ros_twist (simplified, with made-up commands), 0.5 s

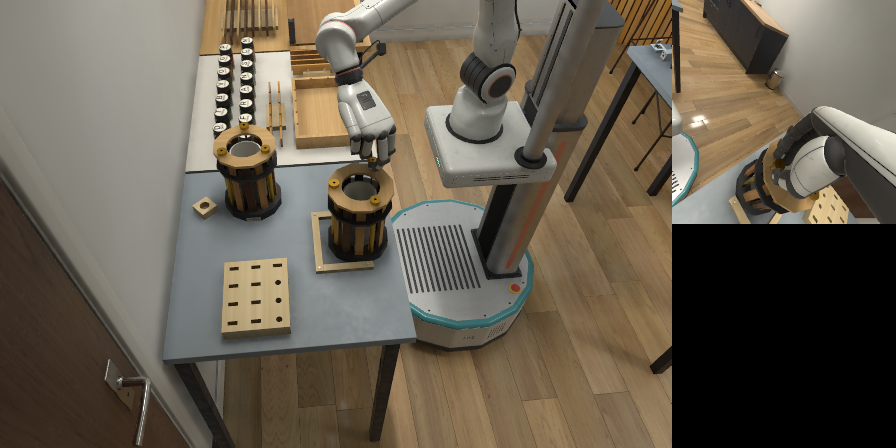R 412 259 1077, 0 2 -100, -43 90 2, 14, tips 21 47 176, 34 83 178, 9 82 178, -14 61 80, -31 59 72. Base. Camera 592 1177 1950, -6 -63 -77, -100 10 0

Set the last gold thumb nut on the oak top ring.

twist: {linear: {x: -0.002, y: 0.002, z: -0.028}, angular: {x: 0.00, y: 0.00, z: -0.02}}
gripper: {position: 0.000}
thumb: {thumb_x: 0.000, thumb_y: 0.000, thumb_z: 0.000}
index: {index_x: 0.000, index_y: 0.000, index_z: 0.000}
middle: {middle_x: 0.000, middle_y: 0.000, middle_z: 0.000}
ring: {ring_x: 0.000, ring_y: 0.000, ring_z: 0.000}
little: {little_x: 0.000, little_y: 0.000, little_z: 0.000}
cmd_vel: {linear: {x: 0.000, y: 0.000}, angular: {z: 0.000}}
